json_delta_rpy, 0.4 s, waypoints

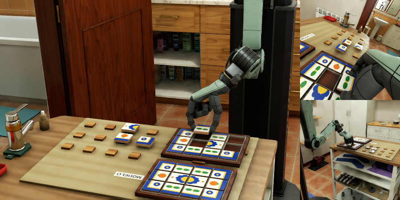R 517 -67 55, 27 1 -96, 4 -100 0, 28, tips 20 23 149, 19 87 150, 8 54 76, -14 51 68. Camera 1950 375 790, -84 -37 -39, -38 92 -5

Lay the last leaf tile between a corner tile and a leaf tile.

{"arm": {"position": {"x": 2.1, "y": 0.0, "z": -2.2}, "rotation": {"roll": 0.1, "pitch": 0.3, "yaw": 0.3}, "grip": 0.11, "thumb": {"thumb_x": 0.8, "thumb_y": 10.0, "thumb_z": -2.0}, "index": {"index_x": 1.4, "index_y": -10.6, "index_z": -1.8}, "middle": {"middle_x": 0.0, "middle_y": -0.5, "middle_z": 0.3}, "ring": {"ring_x": 0.0, "ring_y": 0.0, "ring_z": -0.1}}}
